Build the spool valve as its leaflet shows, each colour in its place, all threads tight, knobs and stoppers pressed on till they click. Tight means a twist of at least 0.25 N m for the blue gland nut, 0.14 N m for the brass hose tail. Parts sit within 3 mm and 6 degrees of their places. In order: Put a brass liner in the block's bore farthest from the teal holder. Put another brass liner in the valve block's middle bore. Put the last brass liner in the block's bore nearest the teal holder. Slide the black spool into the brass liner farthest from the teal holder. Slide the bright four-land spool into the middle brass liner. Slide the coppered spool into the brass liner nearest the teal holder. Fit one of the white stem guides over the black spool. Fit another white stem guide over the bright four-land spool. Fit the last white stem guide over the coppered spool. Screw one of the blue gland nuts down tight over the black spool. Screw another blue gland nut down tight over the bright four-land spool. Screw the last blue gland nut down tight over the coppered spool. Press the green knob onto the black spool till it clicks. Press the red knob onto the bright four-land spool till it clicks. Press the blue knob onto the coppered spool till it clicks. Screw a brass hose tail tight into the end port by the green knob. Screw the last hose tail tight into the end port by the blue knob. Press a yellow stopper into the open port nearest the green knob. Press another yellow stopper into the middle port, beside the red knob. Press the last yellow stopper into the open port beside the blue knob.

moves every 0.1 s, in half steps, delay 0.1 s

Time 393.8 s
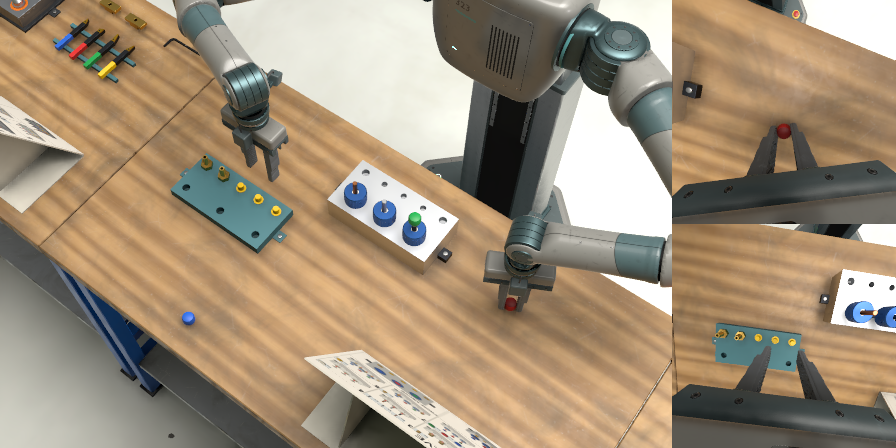C560 R446891504500600500578500437048e416839582 L570926441500600500598500481024e648835421

L443422543500512500500e435454481
L422406558500520500500e402446478
L410400567500526500500e381436481
L402396573500528500500
L401396575500530500500
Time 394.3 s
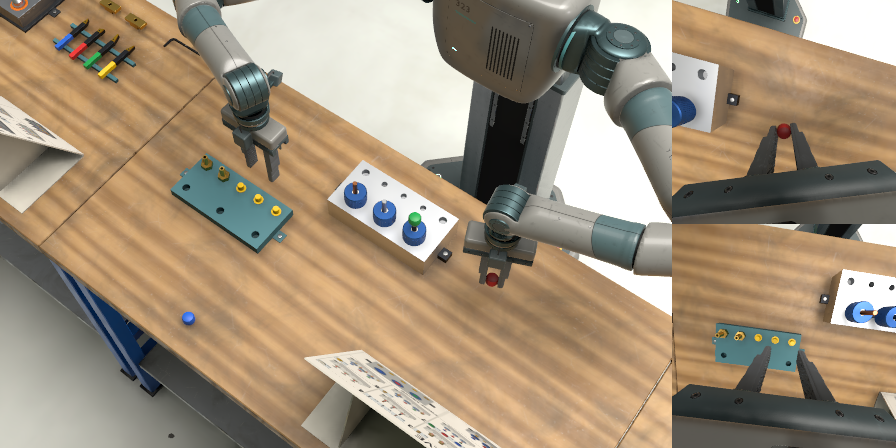C560 R446891504500600500578500437048e416839582 L558910450500600499596500472024e634826418

L399398576502530501500
L398402578502530501500
L391414581502528501500e358438522
L386430585500528500500e349444530
L381458590500528500500e343466537
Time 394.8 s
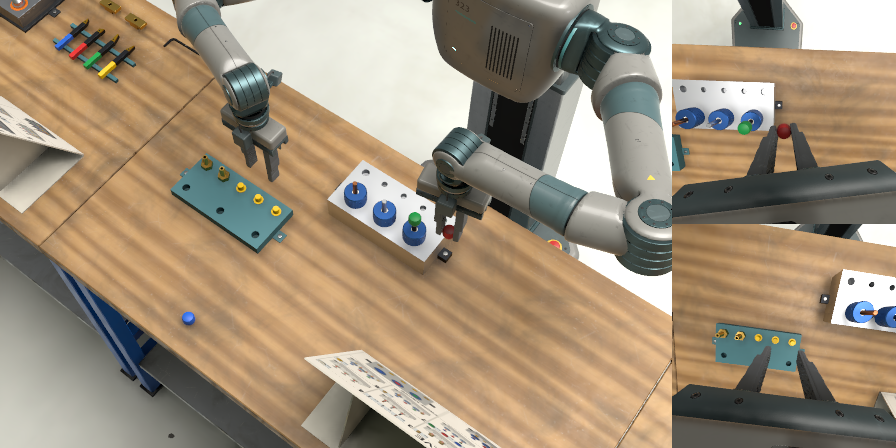C560 R446891504500600500578500437048e416839582 L536889466500600500587500452024e605811419

L378486592502528501500e344488543
L390514585501524502500
L409532571501518502500
L442538547
L470538525
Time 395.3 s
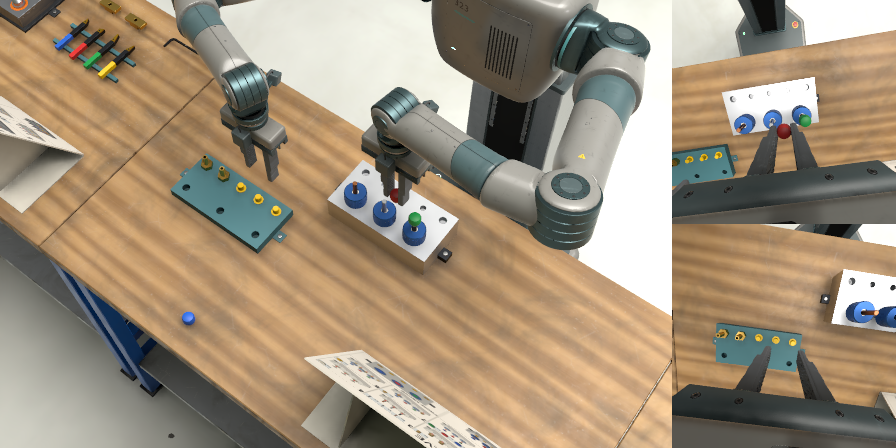C560 R446891504500600500578500437048e416839582 L512886484501600500577499436024e574807428

L492526508
L499514502
hold
hold
hold
